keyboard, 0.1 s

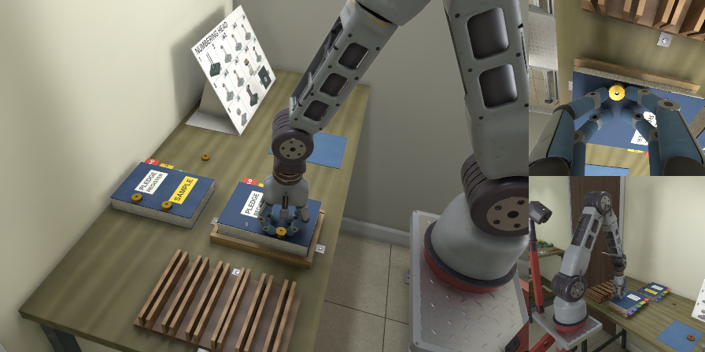R 71 667 627, 0 100 8, -100 0 5, 21, tips 18 -18 147, 18 19 147, -18 12 146, -18 -13 146. Base. Camera 747, 3 65 76, 100 -5 0

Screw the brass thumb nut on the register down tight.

> d3 s1 e9 x17 thumb 0 4 -2 index 0 -6 -3 middle 0 -5 -3 ring 0 5 -3
